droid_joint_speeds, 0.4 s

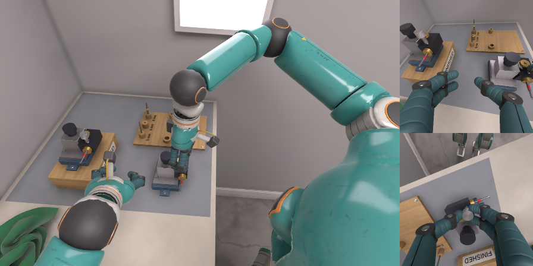R joints 117 48 -80 107 102 -82 -19, 434 -19 103, 1 6 -100, -22 97 6, 8, tips 0 -13 143, 12 12 145, -12 11 145. L joints 80 78 -55 126 67 -45 110, 528 111 121, 54 -55 -64, -78 -61 -14, 28, tips 0 23 145, 12 -22 146, -12 -22 146. Torso joints 429. Base. Camera 224 253 587, 35 -59 -73, -83 -56 4

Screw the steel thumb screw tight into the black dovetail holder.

[0.13, 0.05, -0.16, 0.12, -0.03, 0.17, 2.26, 1.00, 0.000, 0.000, 0.000, 0.000, 0.000, 0.000, 0.000, 0.000, 0.000, 0.00, 0.00, 0.00, 0.00, 0.00, 0.00, 0.00, 0.77, 0.000, 0.000, 0.000, 0.000, 0.000, 0.000, 0.000, 0.000, 0.000, 0.000, 0.000, 0.000, 0.000]
